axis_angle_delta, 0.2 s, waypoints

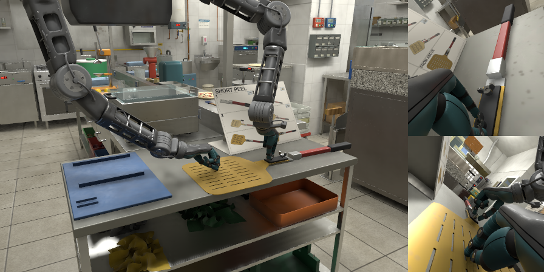R 184 246 12, 24 48 -84, 18 83 53, 0, tips 15 51 122, 25 53 126, 6 54 127, -10 42 59. L 252 472 37, -1 1 -100, 50 -86 -1, 9, tips 14 -30 125, 15 -63 125, 7 -44 74, -10 -40 66. Base. Camera 1094 -365 484, -81 51 -30, 53 85 -1

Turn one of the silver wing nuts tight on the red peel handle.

right position: -0.1 -0.3 -1.0; rotation: -1.00 0.05 -0.01 1.1; thumb: 0.1 -0.2 0.0; index: -0.2 -0.6 -0.2; middle: 0.0 -0.6 -0.3; ring: 0.0 0.0 0.0
left position: -0.2 0.0 0.9; rotation: 0.00 0.00 1.00 32.0; thumb: 0.1 0.0 0.0; index: -0.1 0.0 0.1; middle: 0.0 0.0 0.0; ring: 0.0 0.0 0.0
base: 0.0 0.0 0.0
